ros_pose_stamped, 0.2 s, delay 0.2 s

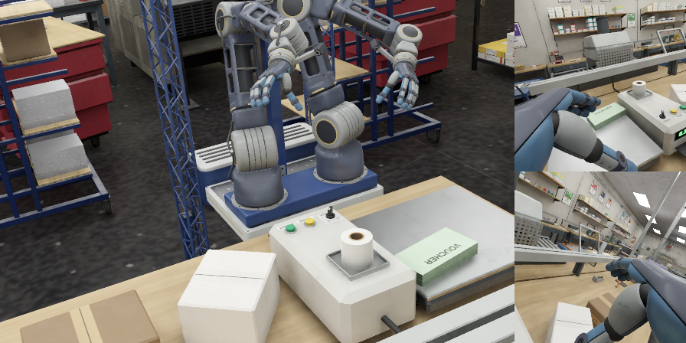R 520 -190 1271, 59 -14 -80, 36 -84 41, 81, tips 12 -24 95, 18 101 96, 3 103 97, -11 105 92. L 426 157 1176, 14 -71 -69, -98 1 -21, 81, tips 13 10 103, 18 -89 104, 3 -90 105, -11 -90 102. Camera 1673 -738 1738, -83 34 -43, 42 90 -10
right_pose: {position: {x: 0.5200, y: -0.1896, z: 1.2708}, orientation: {x: 0.916, y: 0.244, z: 0.281, w: 0.150}}
right_gripper: {position: 0.0806}
right_thumb: {thumb_x: 0.0124, thumb_y: -0.0239, thumb_z: 0.0951}
right_index: {index_x: 0.0178, index_y: 0.1015, index_z: 0.0960}
right_middle: {middle_x: 0.0032, middle_y: 0.1029, middle_z: 0.0965}
right_ring: {ring_x: -0.0106, ring_y: 0.1048, ring_z: 0.0925}
left_pose: {position: {x: 0.4256, y: 0.1570, z: 1.1761}, orientation: {x: 0.618, y: -0.682, z: 0.335, w: 0.203}}
left_gripper: {position: 0.0806}
left_thumb: {thumb_x: 0.0126, thumb_y: 0.0103, thumb_z: 0.1033}
left_index: {index_x: 0.0178, index_y: -0.0890, index_z: 0.1043}
left_middle: {middle_x: 0.0033, middle_y: -0.0895, middle_z: 0.1053}
left_ring: {ring_x: -0.0106, ring_y: -0.0901, ring_z: 0.1021}

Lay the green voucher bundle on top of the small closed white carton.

right_pose: {position: {x: 0.5694, y: -0.1392, z: 1.2457}, orientation: {x: 0.897, y: 0.344, z: 0.193, w: 0.201}}
right_thumb: {thumb_x: 0.0124, thumb_y: -0.0255, thumb_z: 0.0940}
right_index: {index_x: 0.0177, index_y: 0.1033, index_z: 0.0946}
right_middle: {middle_x: 0.0032, middle_y: 0.1042, middle_z: 0.0957}
right_ring: {ring_x: -0.0106, ring_y: 0.1046, ring_z: 0.0926}
left_pose: {position: {x: 0.4133, y: 0.1505, z: 1.1662}, orientation: {x: 0.615, y: -0.682, z: 0.344, w: 0.197}}
